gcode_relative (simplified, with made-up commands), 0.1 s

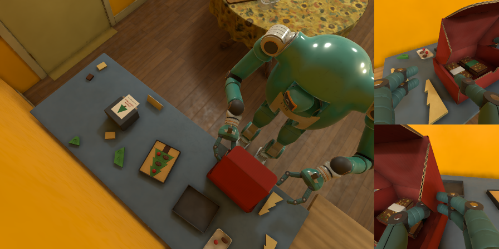R 517 -121 111, 90 36 -23, 37 -93 -1, 0, tips 0 -9 145, 12 7 145, -12 7 146. L 466 157 127, 85 -42 -32, -49 -86 -16, 60, tips 0 39 146, 12 -39 147, -12 -38 146. Base. Camera 832 -87 1093, -32 -23 -92, -64 77 3

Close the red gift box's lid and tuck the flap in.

T2 G91 G1 X7.6 Y-1.9 Z19.9 A3.5 B3.7 C-4.7 S60.3
